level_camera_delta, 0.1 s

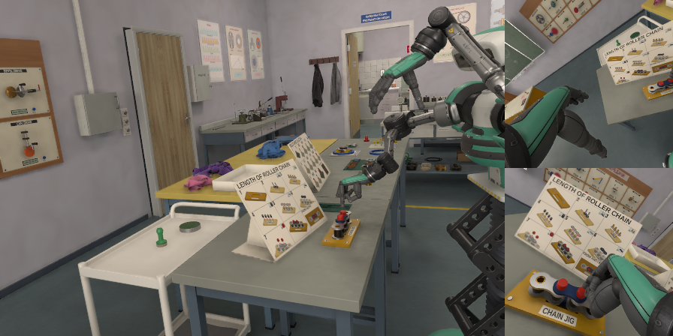R 300 478 1380, -34 94 -8, -85 -27 45, 0, tips 21 45 81, 17 48 125, 6 43 74, -10 40 66, -22 38 60. L 370 96 1015, 0 100 0, 99 0 -17, 96, tips 15 12 123, 21 -106 124, 4 -106 125, -13 -107 122, -28 -104 102. Base. Camera 584, -2 22 98, 100 9 0

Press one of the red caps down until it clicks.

R502507500500500500500t500500500i500500500m500500500r500500500l500500500 L500500500 B500500500
